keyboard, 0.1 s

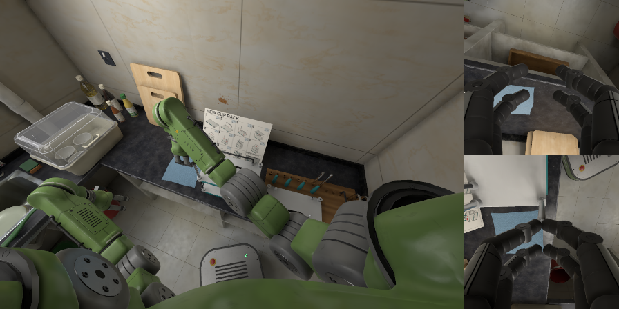R -180 552 363, 0 100 0, -28 0 -96, 0, tips 18 -7 146, 18 8 147, -18 9 146, -18 -7 147. L -486 661 214, 2 97 22, -99 0 10, 32, tips 18 24 147, 18 -24 147, -18 -23 147, -18 24 146. Base. Camera 876, 0 81 58, 100 0 0

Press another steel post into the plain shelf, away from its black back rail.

R> f2 index 0 -1 0 middle 0 -1 0 L> x1
